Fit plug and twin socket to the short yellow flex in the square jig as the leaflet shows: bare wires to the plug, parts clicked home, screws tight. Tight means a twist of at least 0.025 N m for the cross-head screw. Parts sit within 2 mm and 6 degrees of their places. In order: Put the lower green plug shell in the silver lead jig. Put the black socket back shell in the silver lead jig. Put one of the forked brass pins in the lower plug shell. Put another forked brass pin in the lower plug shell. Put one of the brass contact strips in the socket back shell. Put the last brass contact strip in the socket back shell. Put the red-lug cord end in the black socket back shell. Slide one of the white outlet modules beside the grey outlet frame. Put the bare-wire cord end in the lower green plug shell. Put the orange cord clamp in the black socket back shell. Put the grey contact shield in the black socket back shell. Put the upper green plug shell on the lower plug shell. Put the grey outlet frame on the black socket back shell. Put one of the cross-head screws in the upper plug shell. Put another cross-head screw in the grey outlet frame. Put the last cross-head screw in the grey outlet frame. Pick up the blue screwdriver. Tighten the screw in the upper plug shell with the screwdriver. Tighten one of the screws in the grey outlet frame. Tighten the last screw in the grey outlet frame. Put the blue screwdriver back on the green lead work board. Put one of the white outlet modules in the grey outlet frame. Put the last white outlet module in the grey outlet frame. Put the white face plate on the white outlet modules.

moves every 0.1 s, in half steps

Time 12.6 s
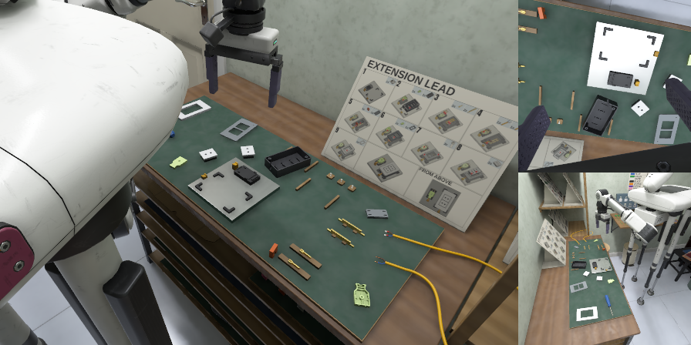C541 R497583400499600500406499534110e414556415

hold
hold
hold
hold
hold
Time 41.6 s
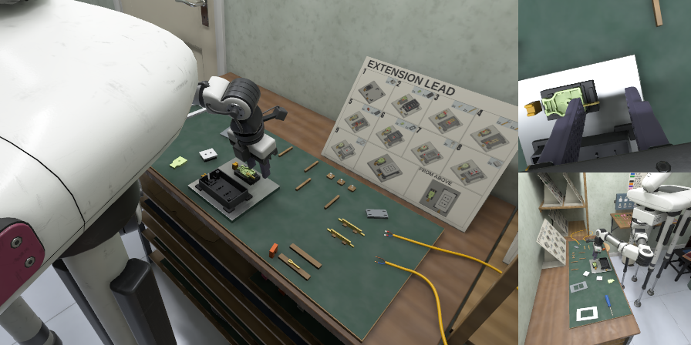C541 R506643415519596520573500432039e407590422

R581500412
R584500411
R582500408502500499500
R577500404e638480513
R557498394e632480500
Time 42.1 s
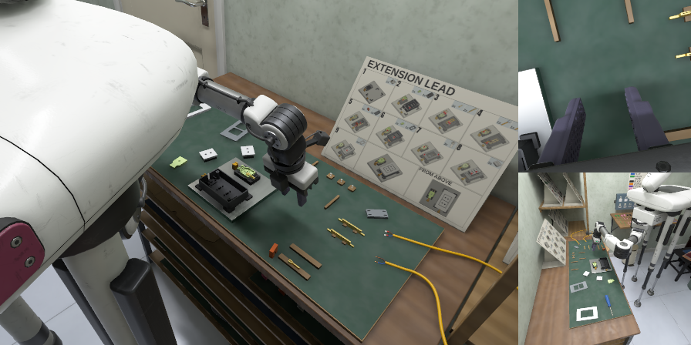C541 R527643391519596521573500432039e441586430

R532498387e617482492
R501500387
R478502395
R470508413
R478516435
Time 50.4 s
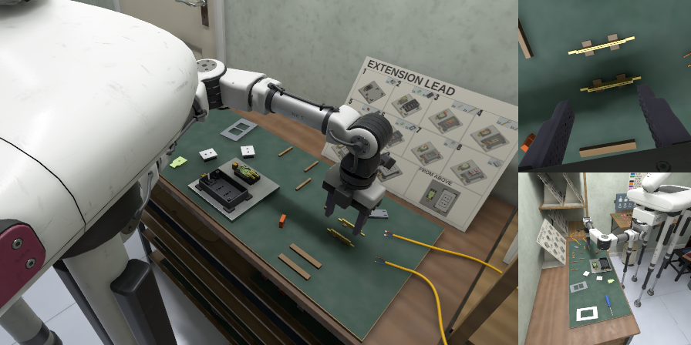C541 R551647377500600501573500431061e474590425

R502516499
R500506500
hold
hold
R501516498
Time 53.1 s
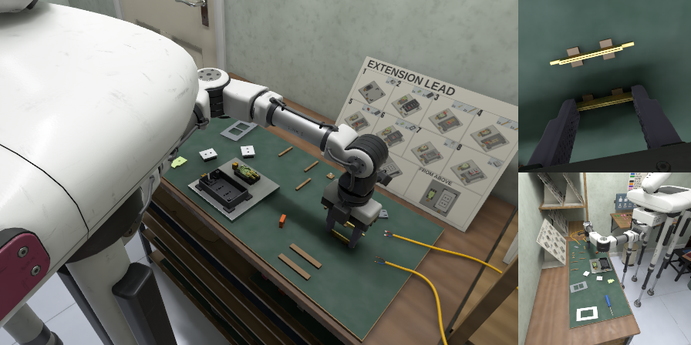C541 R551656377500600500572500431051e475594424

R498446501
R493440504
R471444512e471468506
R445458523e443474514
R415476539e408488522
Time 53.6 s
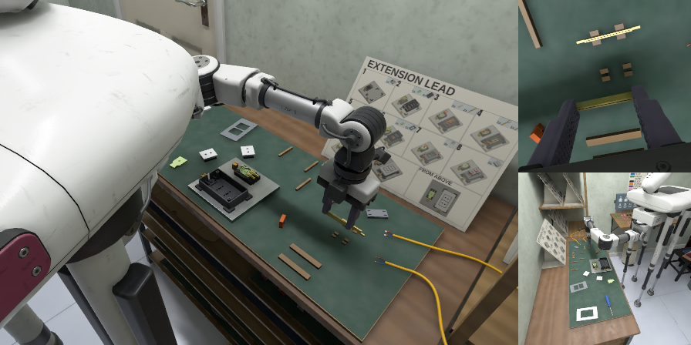C541 R546642379501600500572500431051e468587426

R391494548e380500522
R379500555e361506516
R377500554e356512506
R377500554499498504500e353512495
R375502554e349512481
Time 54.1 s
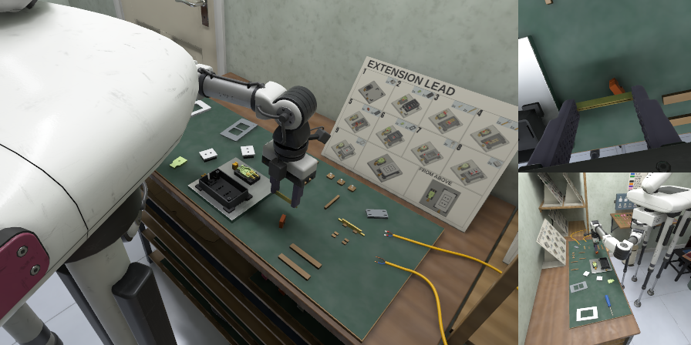C541 R516641393501600500573500431051e434589429

R377502554e347516468
R379502553e353524455
R389504548e370522448
R404508542e387518445
R430524531
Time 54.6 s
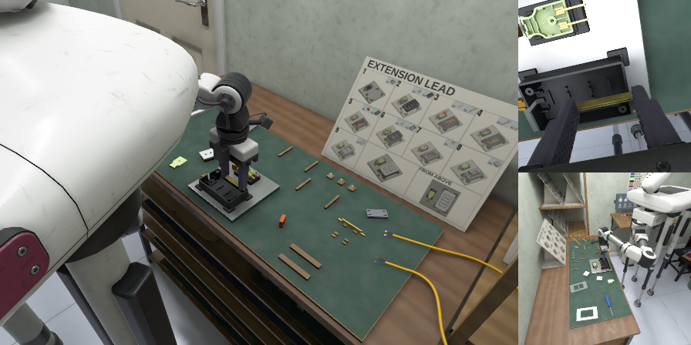C541 R487642406501600500573500432051e398594418

R457540518
R481540509
R494532505500500500500
R500518500
hold
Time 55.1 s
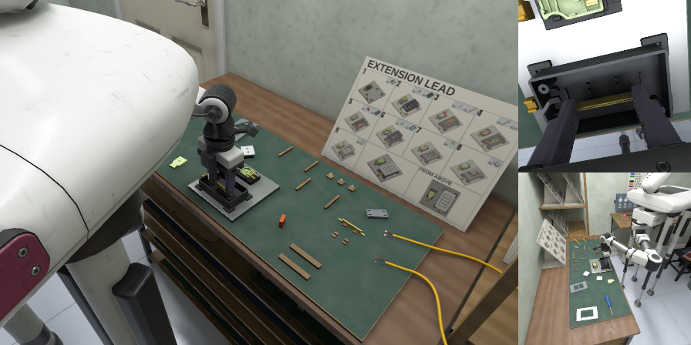C541 R481650408500600500573500432051e391599414

R500500500
hold
hold
R500506500
R499512498
R499510498
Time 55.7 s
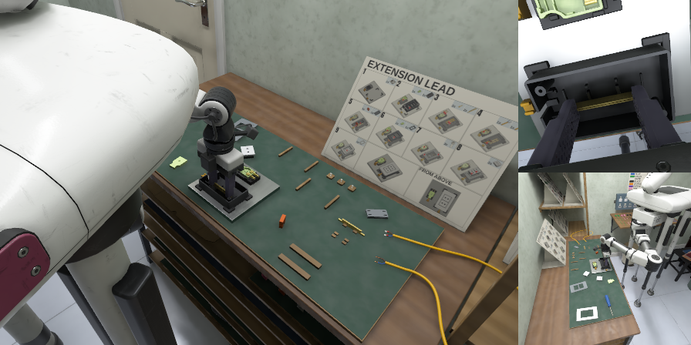C541 R481652408500600500573500432051e391600414

hold
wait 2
R500502500
R500506500
hold
hold
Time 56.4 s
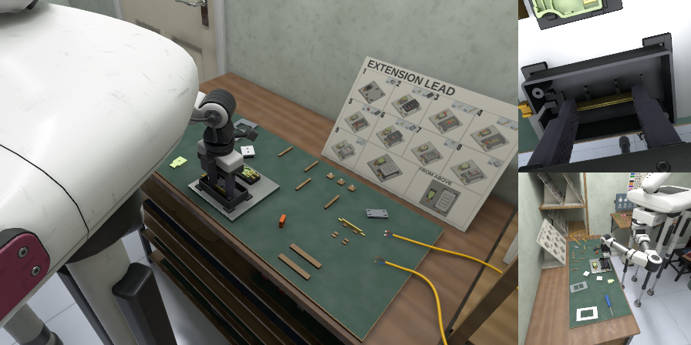C541 R481653408500600500573500432051e391601414

hold
R500500500500500500510
R500500500500500500506
hold
hold
hold
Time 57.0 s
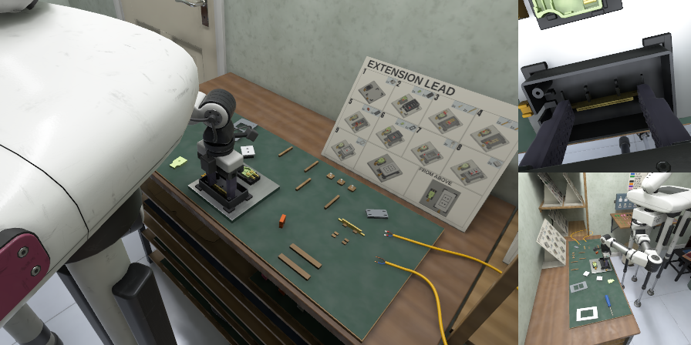C541 R481653408500600500573500432057e391601414

hold
hold
hold
R500484500
R504466499500500500504
R520456496
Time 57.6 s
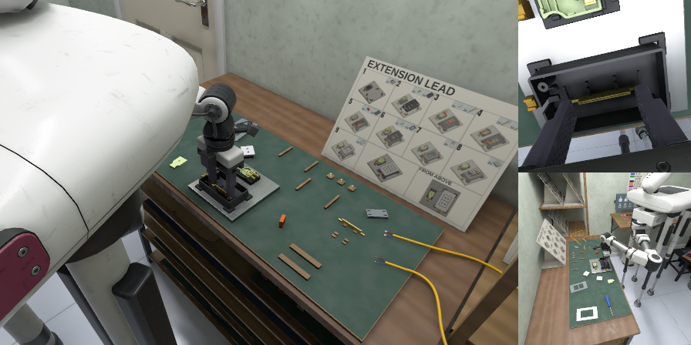C541 R481648408500600500573500432057e391599414

R541456489
R575472479e585472549
R607488472e620472560
R625500467e641476558
R632500465
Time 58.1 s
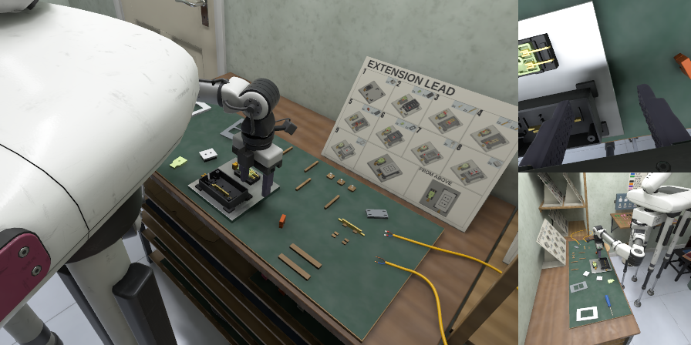C541 R505643401499600500573500432061e416593426

R633500463
R633500463501500498500e649494518
R632500465e647490503
R632500465e640490493
R630500464e635496483
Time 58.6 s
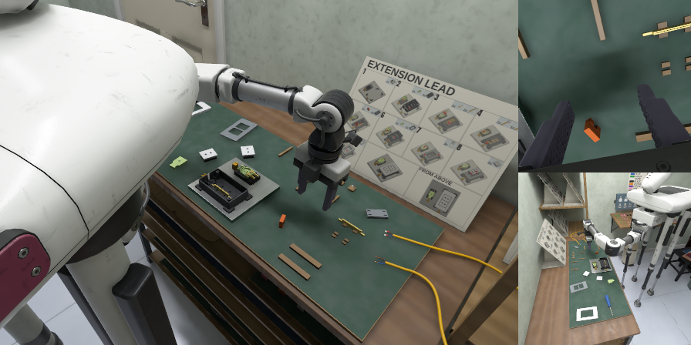C541 R539643391499600500573500432061e454590429

R623502466e620498476
R601512472e596502475
R575522481
R542528492
R518528497
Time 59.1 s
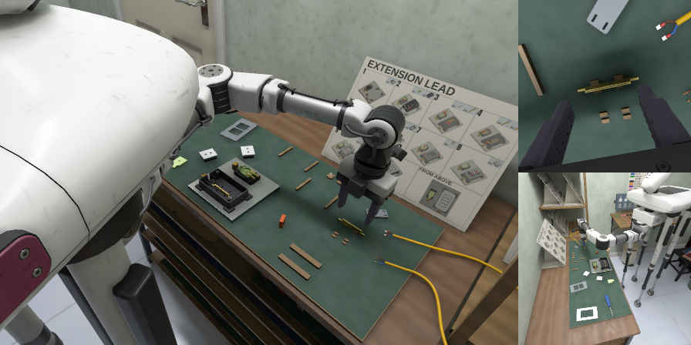C541 R559648386499600500573500432061e477591423

R502518501
hold
hold
hold
R501516498e499500502
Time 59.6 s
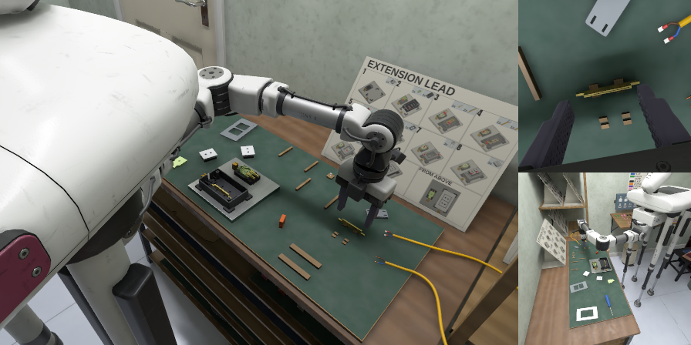C541 R559649386500600500573500432061e477593423

R499532496
R499538496
R499536498
R500520500
hold
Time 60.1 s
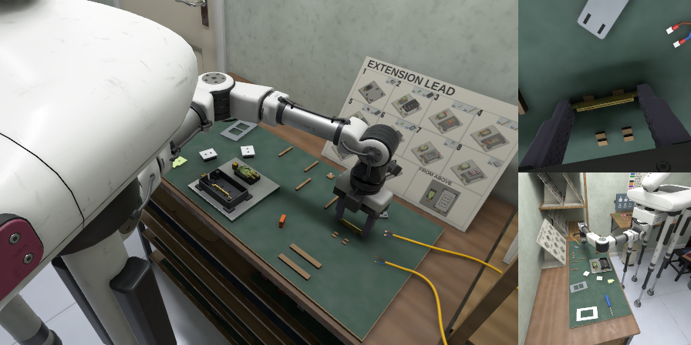C541 R559657385500600500573500432061e478596424

hold
hold
R500500500500500500460
R500500500500500500460
R500500500500500500460
hold
hold
R500500500500500500460
R500500500500500500490
R500500500500500500490
R500500500500500500490
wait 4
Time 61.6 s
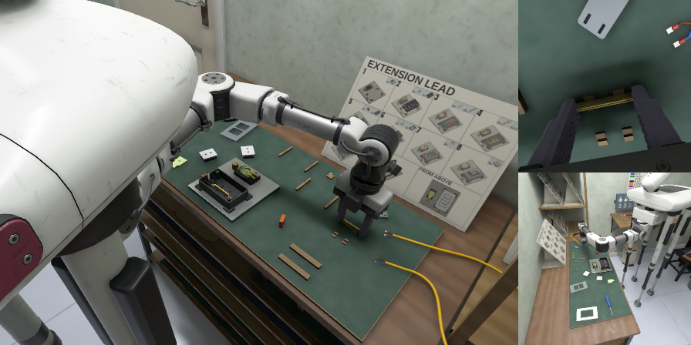C541 R559657385500600500573500432051e477596424

R500484500
R500464500
R498444499e501468498
R491438501e494462500
R467446511
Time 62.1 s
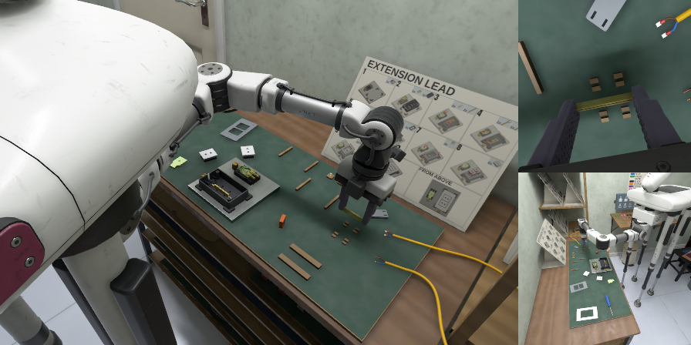C541 R558645385500600500573500432051e477591424

R439460521
R404478533500500500500e402490527
R383492540e379498526
R372500543e364504519
R370502542e359508509
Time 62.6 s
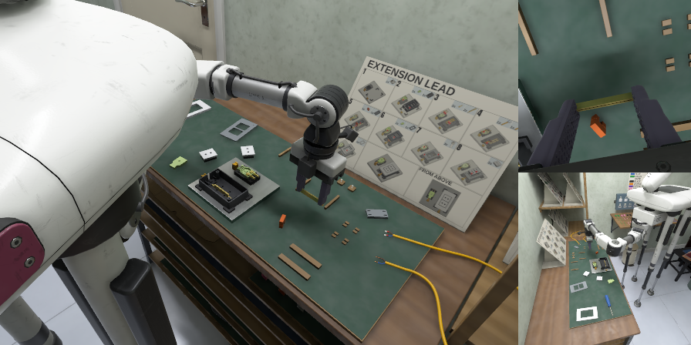C541 R531641395501600500573499431051e451589430

R368502541e354508497
R368500541e352508484
R370500542e352512472
R372502543e356514458
R380504539
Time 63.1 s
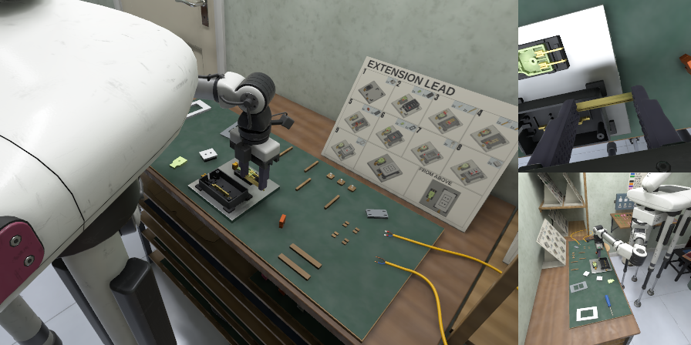C541 R498642406501600500573499431051e413591425

R393508534
R423524525499500502500
R454540515
R479542506499500502500
R493532502e492508498
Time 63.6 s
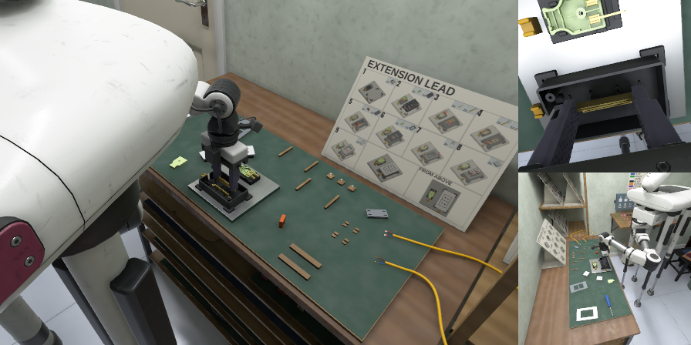C541 R483649410500600500573500431051e394598415

R500518500
hold
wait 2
R499508502
R499512502500498500500
R500510500
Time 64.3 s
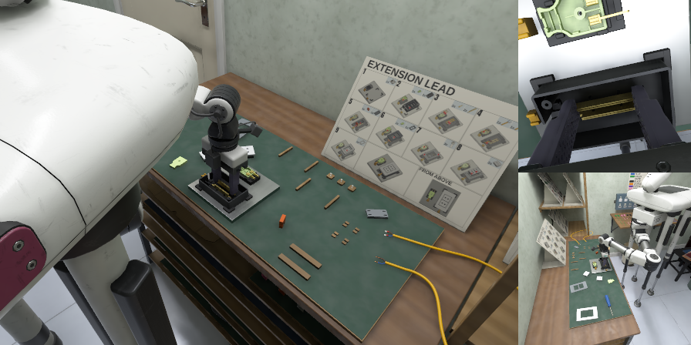C541 R483652411500600500573500432051e393599415

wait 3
R501504502
hold
hold
R499502502
hold
R498502499
R500502500
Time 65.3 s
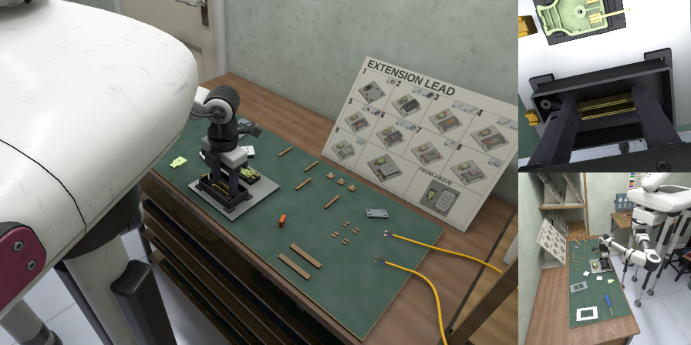C541 R483652410500600500573500432051e393599415

R502502499
hold
R504500501
hold
R501500504
